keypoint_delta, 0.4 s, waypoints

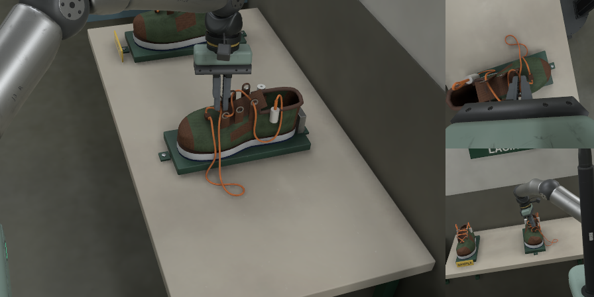R 37 797 1001, 2 97 -23, -100 0 -9, 5. Camera 932, 3 68 74, 100 -5 0

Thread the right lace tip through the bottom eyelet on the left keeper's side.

R499503497495505538507505532
